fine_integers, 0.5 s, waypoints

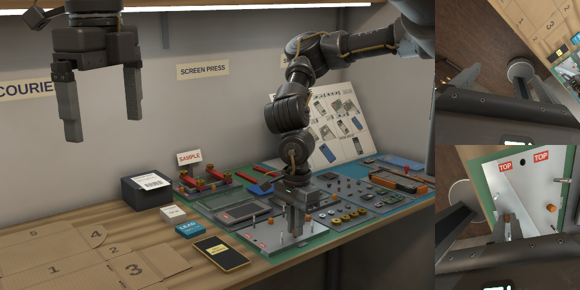R 398 -128 884, 0 0 -100, 87 -50 0, 13. L 516 367 1258, 0 0 -100, 0 -100 0, 110. Base. Camera 133 802 1391, 43 -85 -29, -90 -44 -3
39850,-12762,88370,27194,15719,-84,1255,51624,36667,125836,31409,11,-8,11000,0,0,0

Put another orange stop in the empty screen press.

39861,-12740,87468,27204,15705,-71,281,51632,36660,125834,31412,10,-6,11000,0,0,3
